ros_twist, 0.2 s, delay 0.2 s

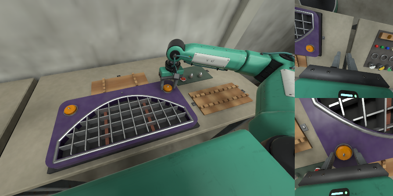R 515 -262 914, -1 1 -100, 11 99 1, 62. L 414 483 1107, 0 0 -100, -1 100 0, 22. Base. Head -17 50. Camera 128 -22 1343, 61 -19 -77, -29 -96 0

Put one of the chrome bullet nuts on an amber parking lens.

right_twist: {linear: {x: -0.002, y: -0.001, z: 0.058}, angular: {x: 0.00, y: 0.00, z: 0.00}}
right_gripper: {position: 0.062}
left_twist: {linear: {x: 0.000, y: 0.000, z: 0.000}, angular: {x: 0.00, y: 0.00, z: 0.00}}
left_gripper: {position: 0.022}
cmd_vel: {linear: {x: 0.000, y: 0.000}, angular: {z: 0.00}}
head: {pan: 0.00, tilt: 0.00}
